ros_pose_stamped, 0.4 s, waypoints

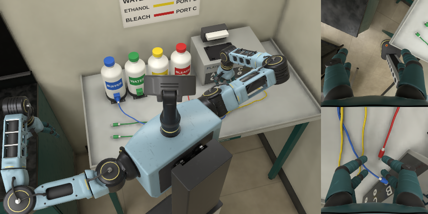R 283 -550 95, 0 -2 -100, 99 16 0, 30, tips 19 -23 132, 19 23 131, -19 23 131, -19 -23 131. L 409 365 316, 0 0 -100, 0 -100 0, 112, tips 19 66 131, 19 -66 131, -19 -66 131, -19 66 131. Base. Camera -389 349 1325, 50 -35 -79, -62 -79 -4
right_pose: {position: {x: 0.2833, y: -0.5503, z: 0.0948}, orientation: {x: 0.646, y: 0.763, z: -0.006, w: 0.007}}
right_gripper: {position: 0.0299}
right_thumb: {thumb_x: 0.0186, thumb_y: -0.0229, thumb_z: 0.1315}
right_index: {index_x: 0.0186, index_y: 0.0232, index_z: 0.1311}
right_middle: {middle_x: -0.0186, middle_y: 0.0229, middle_z: 0.1312}
right_ring: {ring_x: -0.0186, ring_y: -0.0233, ring_z: 0.1310}
left_pose: {position: {x: 0.4095, y: 0.3654, z: 0.3162}, orientation: {x: -1.000, y: 0.000, z: 0.001, w: 0.001}}
left_gripper: {position: 0.1117}
left_thumb: {thumb_x: 0.0186, thumb_y: 0.0661, thumb_z: 0.1310}
left_index: {index_x: 0.0186, index_y: -0.0661, index_z: 0.1310}
left_middle: {middle_x: -0.0186, middle_y: -0.0661, middle_z: 0.1310}
left_ring: {ring_x: -0.0186, ring_y: 0.0661, ring_z: 0.1310}
base: {forward: 0.0000, left: 0.0000, turn_left: 0.000}

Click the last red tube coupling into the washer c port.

right_pose: {position: {x: 0.3137, y: -0.5195, z: 0.0407}, orientation: {x: 0.772, y: 0.635, z: 0.003, w: 0.003}}
right_gripper: {position: 0.0300}
right_thumb: {thumb_x: 0.0186, thumb_y: -0.0231, thumb_z: 0.1316}
right_index: {index_x: 0.0186, index_y: 0.0239, index_z: 0.1313}
right_middle: {middle_x: -0.0186, middle_y: 0.0233, middle_z: 0.1312}
right_ring: {ring_x: -0.0186, ring_y: -0.0236, ring_z: 0.1311}
left_pose: {position: {x: 0.4094, y: 0.3654, z: 0.3162}, orientation: {x: -1.000, y: 0.000, z: 0.001, w: 0.000}}
